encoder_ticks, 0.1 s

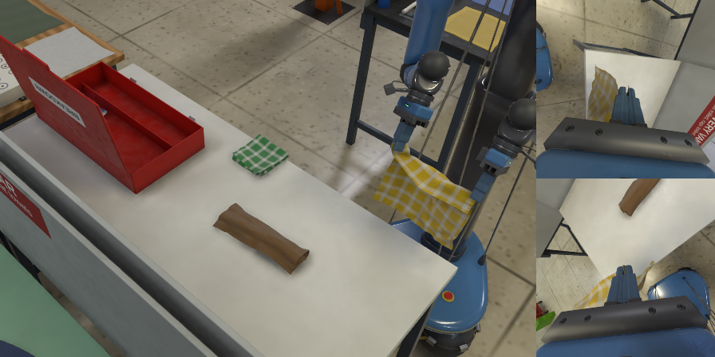R joints -33 -7 142 -14 -105 -122, 402 -72 297, 53 6 -85, -44 -83 -33, 2. L joints -14 -15 146 -8 -99 -79, 400 166 281, 54 1 -84, 84 1 54, 3. Torso joints 827. Base. Camera 1457 400 1305, -52 -46 -72, -68 74 3
1675,1966,3666,1884,852,657,2,1885,1876,3704,1955,925,1153,3,827,0,0,2048

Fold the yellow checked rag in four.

1680,1955,3650,1895,869,663,2,1893,1870,3689,1969,935,1147,3,827,0,0,2048
